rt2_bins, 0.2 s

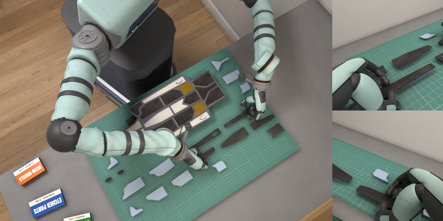R 616 -253 19, 18 47 -87, 94 -33 2, 6, tips 14 25 91, 15 50 91, 5 36 62. L 645 -30 18, -18 -46 -87, -92 38 -2, 7, tips 15 -24 90, 15 -51 92, 5 -36 59. Base. Camera 584 -419 1016, -17 21 -96, 78 62 0

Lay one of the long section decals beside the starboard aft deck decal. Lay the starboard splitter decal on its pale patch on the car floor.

0 128 128 128 128 128 128 245 128 130 127 129 125 126 128 128 126 128 128 128 128 128 128 255 128 128 128 128 128 128 128 128 127 128 128 128
